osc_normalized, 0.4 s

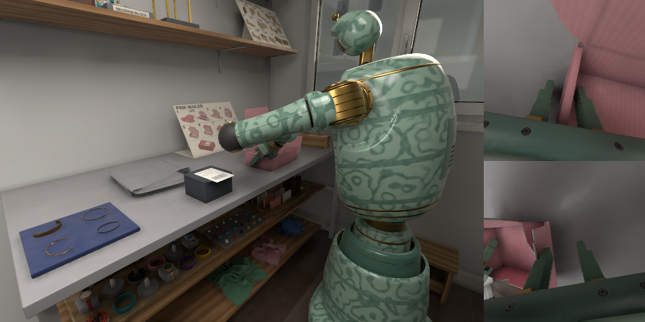R 516 -208 84, 21 48 -85, 14 -88 -46, 36. L 504 110 28, 69 10 -72, 8 -100 -6, 30. Base. Camera -100 876 338, 63 -71 -30, -75 -66 -2

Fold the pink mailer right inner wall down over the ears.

[-0.002, 0.368, 0.106, -0.084, -0.014, -0.023, 0.35, 0.000, 0.000, 0.000, 0.000, 0.000, 0.000, 0.45, 0.000, 0.000, 0.000]
